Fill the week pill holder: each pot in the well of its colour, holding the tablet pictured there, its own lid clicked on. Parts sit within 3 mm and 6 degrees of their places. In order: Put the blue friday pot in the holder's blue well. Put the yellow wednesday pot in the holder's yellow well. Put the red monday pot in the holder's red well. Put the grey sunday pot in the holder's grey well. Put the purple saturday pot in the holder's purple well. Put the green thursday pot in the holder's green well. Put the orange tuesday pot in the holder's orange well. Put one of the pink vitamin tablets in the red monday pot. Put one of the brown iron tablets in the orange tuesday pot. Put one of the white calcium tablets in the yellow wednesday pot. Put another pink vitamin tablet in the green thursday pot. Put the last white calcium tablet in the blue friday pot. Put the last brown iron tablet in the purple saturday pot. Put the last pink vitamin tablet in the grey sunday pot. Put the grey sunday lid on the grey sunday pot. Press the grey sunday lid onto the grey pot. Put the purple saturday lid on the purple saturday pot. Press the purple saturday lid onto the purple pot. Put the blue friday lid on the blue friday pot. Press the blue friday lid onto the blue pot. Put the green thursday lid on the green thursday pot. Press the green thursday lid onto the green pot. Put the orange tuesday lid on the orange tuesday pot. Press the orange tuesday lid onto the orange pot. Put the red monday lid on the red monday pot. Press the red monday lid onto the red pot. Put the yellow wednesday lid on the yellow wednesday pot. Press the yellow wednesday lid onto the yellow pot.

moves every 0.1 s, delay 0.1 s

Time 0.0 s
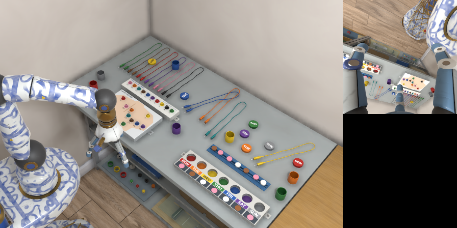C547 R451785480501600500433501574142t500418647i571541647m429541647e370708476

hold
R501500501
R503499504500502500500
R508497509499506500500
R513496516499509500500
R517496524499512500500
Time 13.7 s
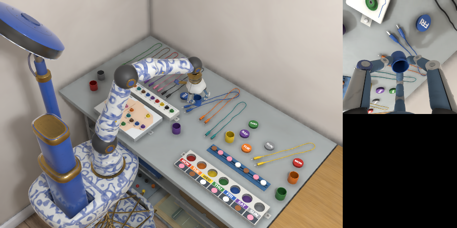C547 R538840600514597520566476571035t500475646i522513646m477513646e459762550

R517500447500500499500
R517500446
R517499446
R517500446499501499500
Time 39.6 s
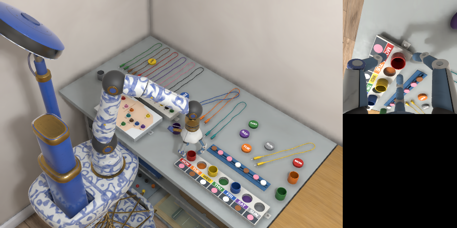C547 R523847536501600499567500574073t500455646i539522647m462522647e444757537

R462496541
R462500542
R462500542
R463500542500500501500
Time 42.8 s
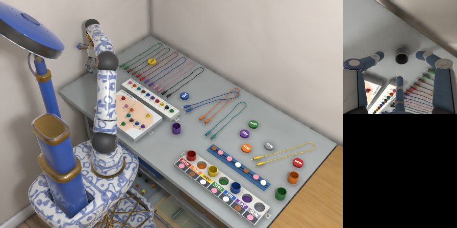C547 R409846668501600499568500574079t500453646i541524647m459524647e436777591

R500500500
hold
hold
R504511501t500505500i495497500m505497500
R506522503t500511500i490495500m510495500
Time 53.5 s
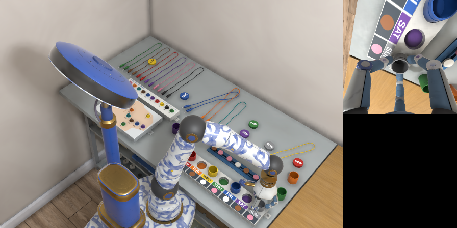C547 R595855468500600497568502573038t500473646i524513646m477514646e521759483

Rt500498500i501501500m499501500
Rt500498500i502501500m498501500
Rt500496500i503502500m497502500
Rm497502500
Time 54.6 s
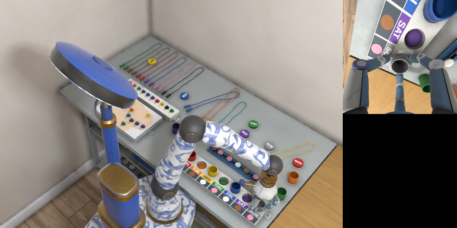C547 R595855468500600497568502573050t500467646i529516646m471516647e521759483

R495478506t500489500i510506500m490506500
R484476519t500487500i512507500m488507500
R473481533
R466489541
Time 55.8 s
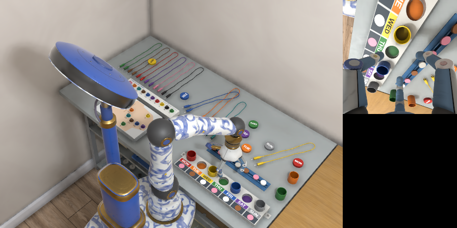C547 R560846510500600497568502573079t500453646i541524646m458524647e493756475

R464501544502499500500
R465500543
R464500543
R464500543
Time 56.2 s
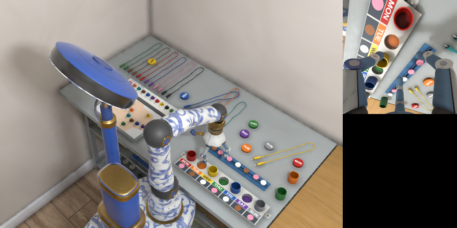C547 R547846527501600498568501574079t500453646i541524646m458524647e491756475

R464500544
R464500544
R464500545
R463500544
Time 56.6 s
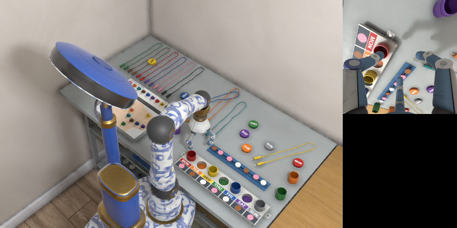C547 R532846545501600498568501574079t500453646i541524646m458524647e494756479

R464501543
R466501542502500501500
R470501538
R476502530
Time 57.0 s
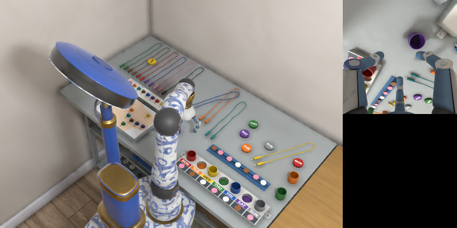C547 R516846566500600499568500574079t500453646i541524646m458524647e502757492

R484503520
R492502510
hold
hold
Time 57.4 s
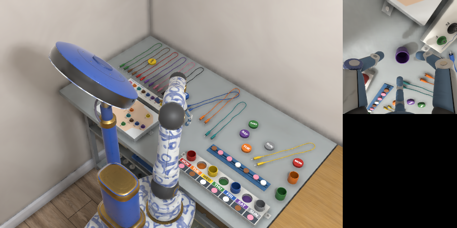C547 R510847573500600500568500573079t500453646i541524646m458524647e503758496

hold
hold
R501511502t500506500i495497500m505497500
R502521504t500511500i490494500m510495500
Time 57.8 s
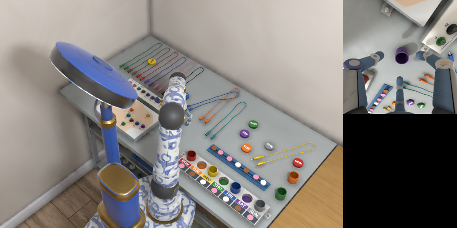C547 R510847573500600500568500573079t500453646i541524646m459524647e504758497

R502525504500499500500t500512500i490494500m510494500
R501521502t500512500i490494500m510494500
R501512500t500512500i490494500m510494500
Rt500511500i490494500m511494500
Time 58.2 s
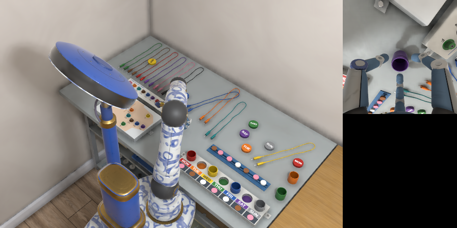C547 R511857574500600500567500574051t500467646i530517646m470517647e506759501

Rt500501500i496498500m505497500
Rt500503499i495497498m505497498
R500498500t500508497i491495496m509495496
R500488500t500512496i486493494m514493494
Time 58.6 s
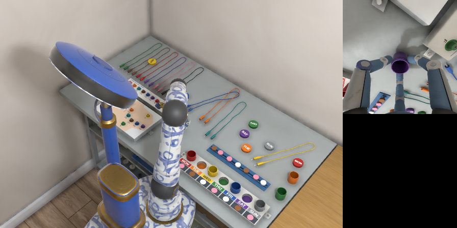C547 R511857574500600500567500574038t500473646i524513646m476513646e506759501

R501477499t500510496
R508467491500500499500
R516464480
R524473469t500508497
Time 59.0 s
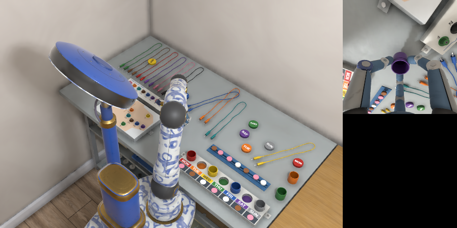C547 R513846572501600500567499574036t500475646i523514646m477513646e502757493

R529486462
R532495458499500499500
R533499457
R533500457499500498500
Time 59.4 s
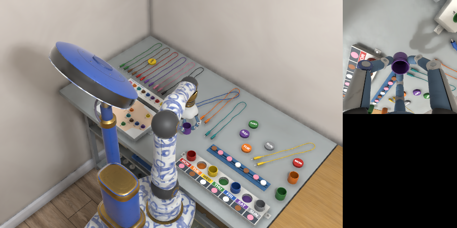C547 R525841555501600501567499574036t500475646i523514646m477513646e495756481

R533500458
R533500457
R533501457499500499500
R534501457499500498500
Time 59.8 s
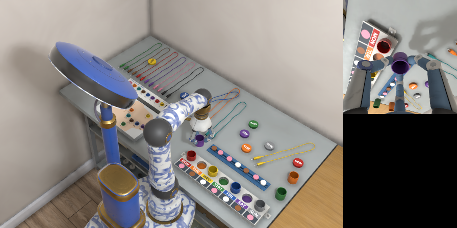C547 R539841537502600501567498574036t500475646i523514646m477513646e490756473

R534500457
R533500457
R533500457498500498500
R534501457
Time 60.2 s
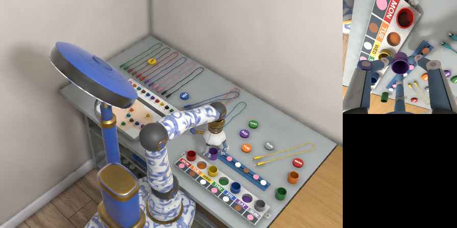C547 R551841521504600500567497574036t500475646i523514646m477513646e488757471

R534501457499500498500
R534500457
R534500457499500498500
R534501457
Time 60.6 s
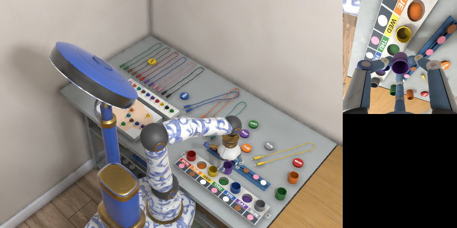C547 R566841500506600500567496574036t500475646i523514646m477513646e490756472

R533502458
R530507462499501498500
R526513467
R517517478
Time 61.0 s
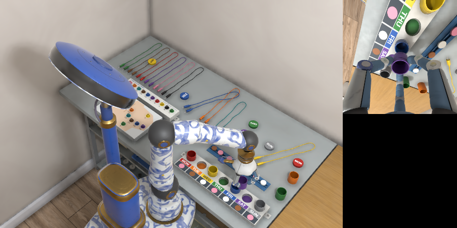C547 R579843483507600500567495574036t500475646i523514646m477513646e498756475

R509517490m514494494
R503511496499500499500
hold
hold
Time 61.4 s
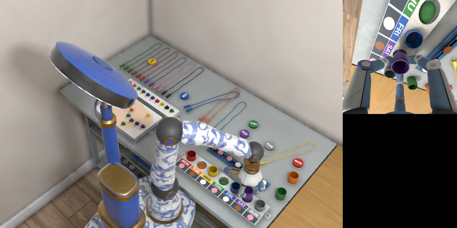C547 R582848479508600499567496574036t500475646i523513646m477514646e502756477

hold
hold
R501505500499500499500
R501510500
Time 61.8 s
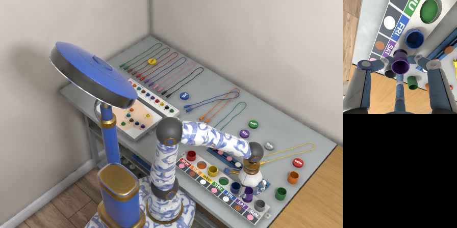C547 R583849478509600498567496574036t500475646i523513646m477514646e502756477

R501510501i486494495
R500507500
R500505500
R500504500500500502500
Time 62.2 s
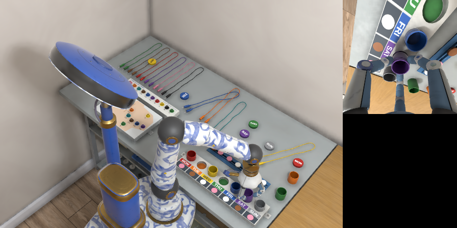C547 R583852479509600498567496574036t500475646i523514646m477514646e503756478

R501505500501500504500
R502506500501500506500
R502506499501500505500
R502505499501500503500
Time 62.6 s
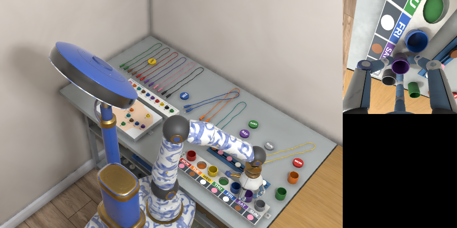C547 R583855479503600499567499574036t500475646i523514646m477514646e507756480

R501503500
hold
hold
hold
Rt500504499i493497498m507497498
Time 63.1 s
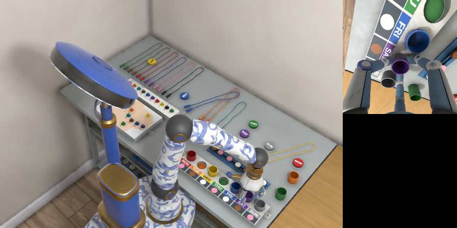C547 R583856479501600500568499574037t500475646i524514646m477514646e510757481

Rt500500501i499500500m501500500
Rt500499500i501500500m499500500
Rt500498500i501501500m499501500
Rt500498499i502501499m499501499
Rt500497500i502501500m498501500
Rt500497500i503502500m497502500
Rt500496500
Rm498501500
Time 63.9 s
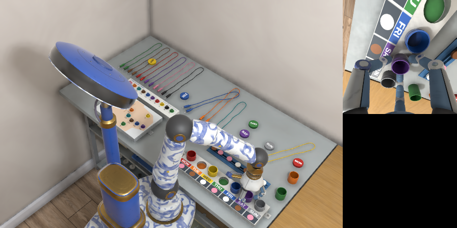C547 R583856479501600500568499574045t500470646i527516646m473516646e510757481

Rt500497500
Ri501500500m499500500
hold
hold
R502489500t500496500i503502500m496502500
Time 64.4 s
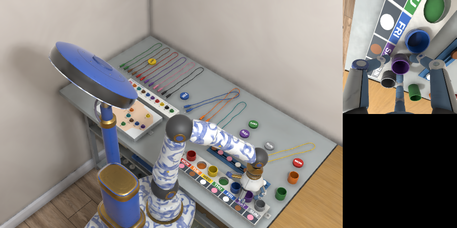C547 R583856479501600500568499574050t500467646i529516646m472516646e510757481

R507478501t500491500i508505500m492505500
R522476504t500486500i512507500m488507500
R538481507500500501500m490506500
R549490509
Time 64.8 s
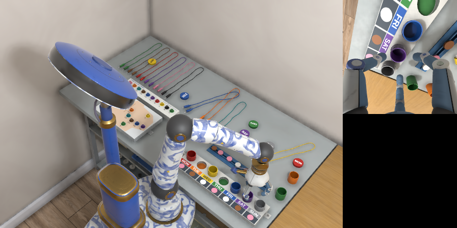C547 R592847480501600500568500574074t500454646i539522646m461522646e515758483

R551496509
R549500509
R545502508
R534503505
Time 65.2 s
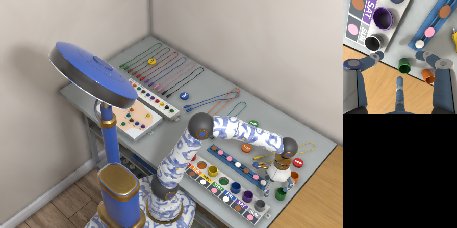C547 R612846483500600499567501574079t500452646i541524646m459524646e533764490

R524502504
R512501502
R504501501
hold
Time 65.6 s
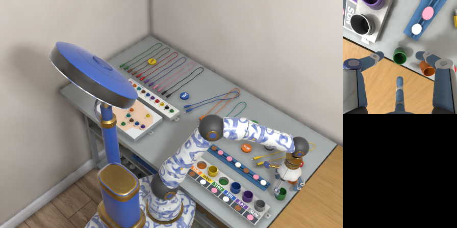C547 R619847484500600499568500574079t500452646i541524646m459524646e539768491

hold
hold
R501510500t500505500i495497500m505497500
R501521500t500511500i490494500m510494500
R501525500t500512500i490494500m510494500
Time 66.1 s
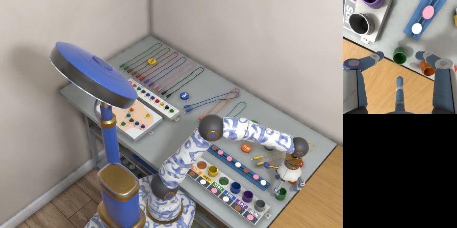C547 R619850484501600500567500574074t500455646i539522646m461523646e540768492

R500520499501500500500t500511500i490494500m510494500
R500512499t500511500i490494500m510494500
Rt500511500i490494500m510494500
Ri494496500m507496500
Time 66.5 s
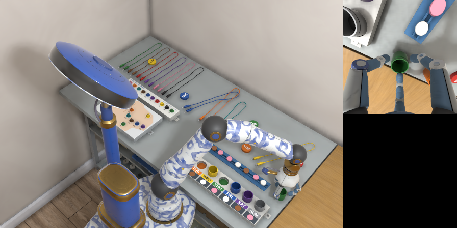C547 R619857484500600500567499574045t500470646i526515646m473515647e542769492

R500500500t500503500i495498499m505497499
R500498500t500505498i491495496m509495496
R500489500t500509496i486492494m514492494
R498477501m513493494
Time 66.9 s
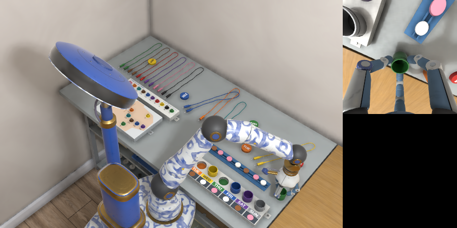C547 R619856484500600500567499574037t500473646i523513646m477513646e541769492

R488467503i488493495
R476464506499500500500
R462473509499500499500m512493495
R453486511i488494495
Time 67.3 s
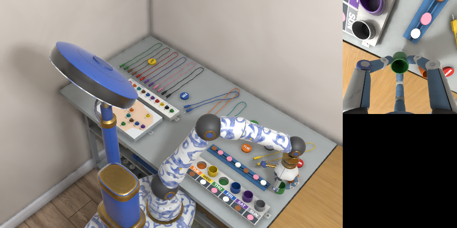C547 R612843486501600500568499574036t500474646i523512646m477513646e529762489

R449495512500500499500
R448499512499500499500
R446500513499500499500
R447500513500500499500
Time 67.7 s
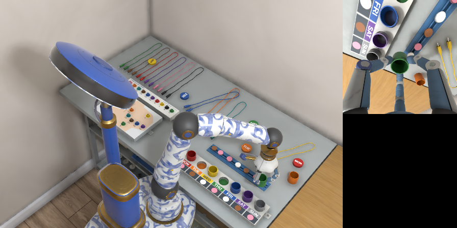C547 R591841491504600499568498574036t500474646i523512646m477513646e508756481

R448500513500499499500
R448502512499499499500
R453507510499500499500
R461513509
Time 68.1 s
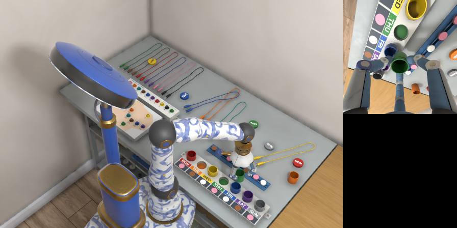C547 R572841496507600499567496574036t500474646i523512646m477513646e493756473

R475516506500500500500
R488517503500500500500
R496511501500500500500
hold
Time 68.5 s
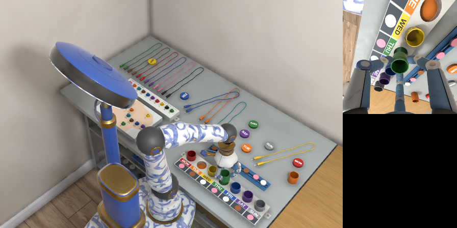C547 R560848499509600498567496574036t500474646i523512646m477513646e486757468

hold
hold
hold
R500504501500500501500
R501507502499500502500
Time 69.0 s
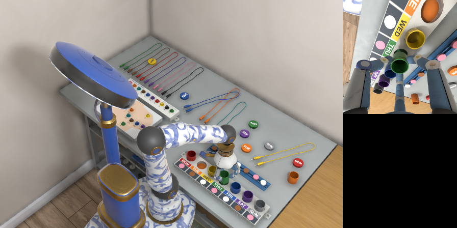C547 R560848499508600498567496574036t500474646i523512646m477513646e487757468

R501508502499500502500
R500506501
R499504500500500501500
R500503500501500502500
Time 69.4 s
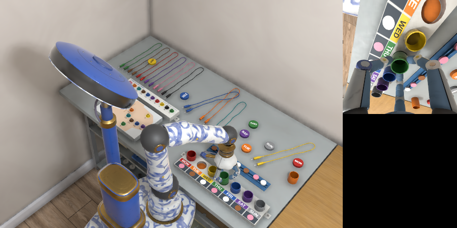C547 R560852500506600497567498574036t500474646i523512646m477513646e489757470

R502505500501500504500
R503507500501500505500
R502507500501500505500
R501505500501500503500
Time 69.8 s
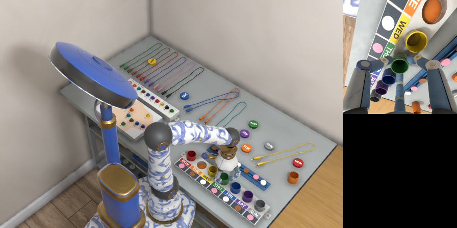C547 R561854500500600499567501574036t500474646i523512646m477513646e494756473

Rt500509496m511493495
R500501500500500501500
hold
hold
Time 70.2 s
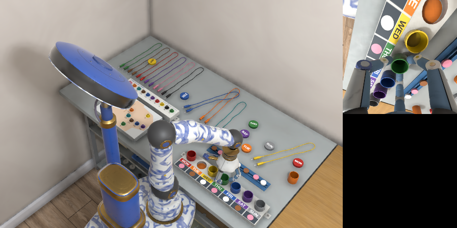C547 R561855500497600499567502574036t500474646i523513646m477513646e495756474

Rt500507498i491495497m508495497
Rt500502499i497498499m503498499
Rt500499500i501500500m499500500
Rt500499500i501501500m499501500
Rt500499500i502501500m499501500
Rt500498500i502501500m498501500
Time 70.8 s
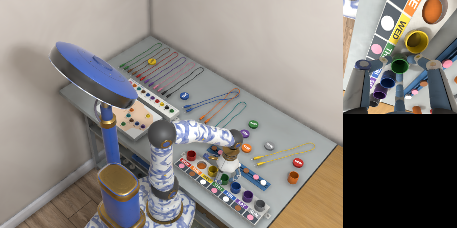C547 R561855500497600499567502574040t500472646i525514646m475514646e495756474

Rt500496500i503502500m497502500
Rt500497500i503502500m497502500
Rt500498500i503502500
Rt500499500
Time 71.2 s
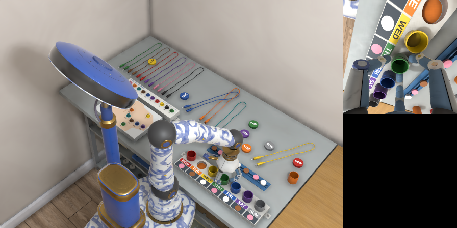C547 R561855500497600499567502574048t500468646i528516646m472516646e495756474

Ri501501500m499501500
Rt500499501
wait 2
R503488500t500494500i505503500m495503500
R509477501t500488500i510506500m490506500
R525477502t500486500i512507500m488507500
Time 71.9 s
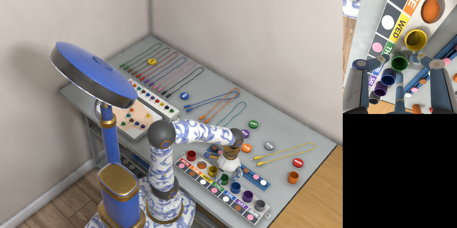C547 R562850500498600499567502574060t500461647i533519647m467519647e494756473

R543483504
R554491505500500499500
R554497504
R556500504
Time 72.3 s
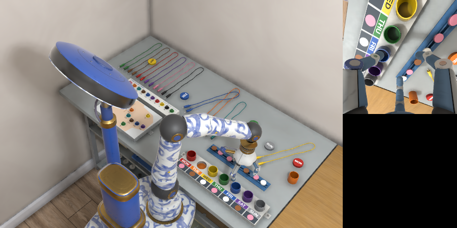C547 R582846501498600499567502574079t500452647i541523646m459524646e509757483

R557500504
R556501504
R556501504501501498500
R557501505
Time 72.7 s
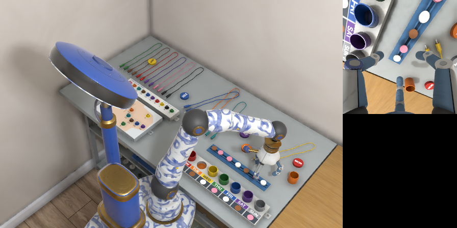C547 R606846503498600499568502574080t500452647i541524646m459524646e529763494

R556500504
R553501504
R548501504501500498500
R537502503
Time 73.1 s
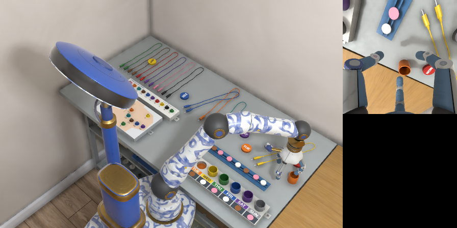C547 R628846504499600500568501574080t500452647i541524646m459524646e548775498

R525503501
R513502501
hold
hold
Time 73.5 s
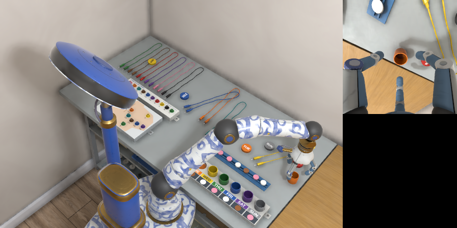C547 R635847505499600500568500573080t500452647i541524646m459524646e554780498

hold
hold
R502511501t500506500i495497500m505497500
R503521501t500511500i490495500m510495500
